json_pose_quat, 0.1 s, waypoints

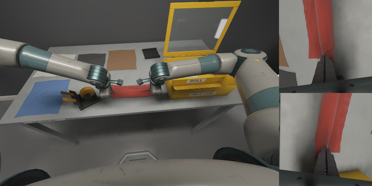R 544 -125 899, 36 0 -93, 93 0 36, 3. L 550 131 900, 36 -1 -93, -93 0 -36, 2. Base. Head -6 54. Camera 129 -7 1459, 58 -6 -82, -10 -100 0
{"right": {"position": [0.544, -0.125, 0.899], "rotation": [0.131, 0.696, 0.694, 0.130], "gripper": 0.003}, "left": {"position": [0.550, 0.131, 0.900], "rotation": [0.129, -0.694, 0.696, -0.133], "gripper": 0.002}, "base": [0.000, 0.000, 0.000], "head": [-0.099, 0.949]}

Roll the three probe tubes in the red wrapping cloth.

{"right": {"position": [0.555, -0.127, 0.910], "rotation": [0.127, 0.697, 0.694, 0.126], "gripper": 0.002}, "left": {"position": [0.556, 0.130, 0.911], "rotation": [0.125, -0.695, 0.696, -0.130], "gripper": 0.000}}
